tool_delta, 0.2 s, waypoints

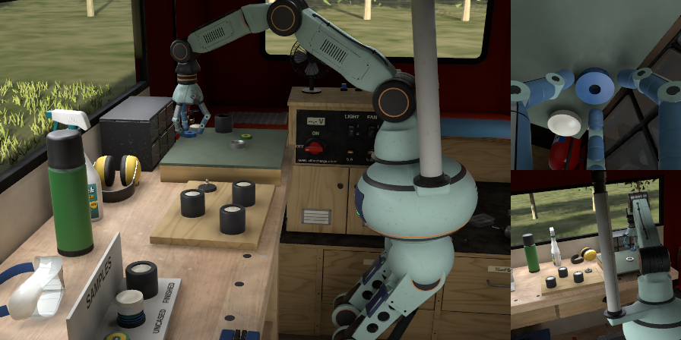R -209 526 1900, 1 100 1, -99 1 11, 52, tips 0 -34 147, 29 17 147, -29 17 147. Base. Camera 609, 0 33 94, 100 0 0

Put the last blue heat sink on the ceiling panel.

R500500509500500502501t500500501i500500500m500500500 B500500500
